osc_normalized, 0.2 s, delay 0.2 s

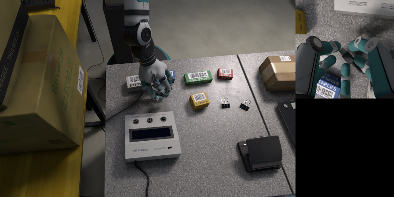R 75 -656 40, 29 -32 -90, -61 67 -43, 36, tips 0 -25 146, 23 -8 147, 15 21 148, -14 24 148, -23 -8 147. Camera 0 -1020 683, 3 47 -88, 100 -9 -1

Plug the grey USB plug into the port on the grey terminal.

[-0.066, 0.054, 0.030, 0.005, 0.004, 0.018, 0.60, 0.000, 0.000, 0.000, 0.000, 0.000, 0.000, 0.000, 0.000, 0.000, -0.001, -0.008, -0.002, 0.000, 0.000, 0.000]
